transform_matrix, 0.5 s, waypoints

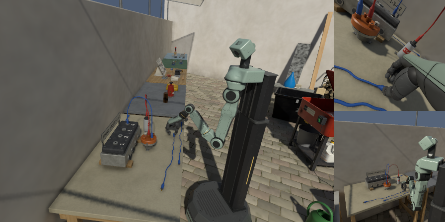R 418 -245 34, 0 0 -100, 89 -46 0, 26, tips 19 34 149, 31 79 150, 8 79 150, -13 48 79. Base. Camera 887 1122 870, -26 -88 -40, -96 27 4
matrix: 0.455 0.890 -0.001 0.418 0.890 -0.455 0.004 -0.245 0.004 -0.003 -1.000 0.034; gripper: 0.026; thumb: 0.019 0.034 0.149; index: 0.031 0.079 0.150; middle: 0.008 0.079 0.150; ring: -0.013 0.048 0.079
base: 0.000 0.000 0.000

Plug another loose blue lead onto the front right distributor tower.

matrix: 0.455 0.890 0.000 0.430 0.890 -0.455 0.004 -0.269 0.004 -0.002 -1.000 0.067; thumb: 0.019 0.033 0.149
